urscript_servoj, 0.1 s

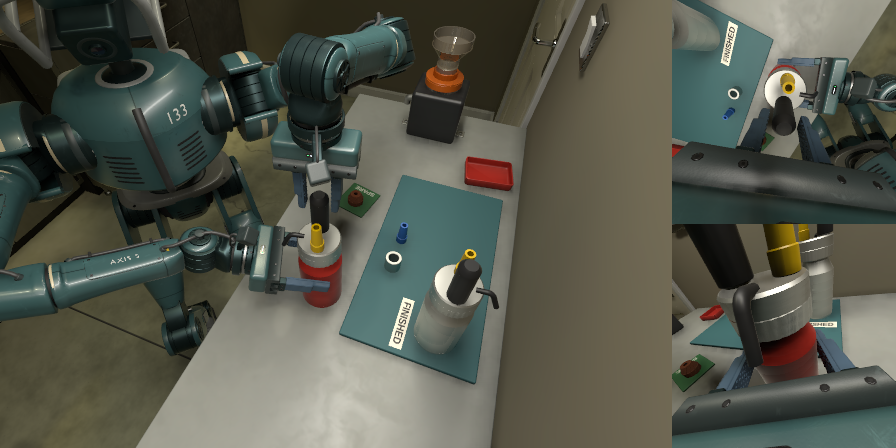R joints 93 12 -104 106 2 -29 -86, 447 201 939, 43 88 -23, 90 -44 0, 74. L joints 127 42 -96 92 -61 108 -163, 427 208 1084, -1 -1 -100, -59 -81 1, 39. Torso joints 269. Base. Camera 791 58 1502, -57 28 -77, 44 90 0
servoj([1.6227, 0.2084, -1.8076, 1.8483, 0.0432, -0.5030, -1.5077]) # right
rq_move(82) # right
servoj([2.2201, 0.7416, -1.6701, 1.6038, -1.0595, 1.8850, -2.8511]) # left
rq_move(165) # left
set_torso([0.269])
set_base([0.000, 0.000, 0.0000])

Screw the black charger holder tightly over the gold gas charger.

servoj([1.6217, 0.2065, -1.8129, 1.8478, 0.0401, -0.5058, -1.5117]) # right
rq_move(22) # right
servoj([2.2258, 0.7349, -1.6651, 1.5899, -1.0551, 1.8966, -2.8533]) # left
set_base([0.000, 0.000, -0.0002])
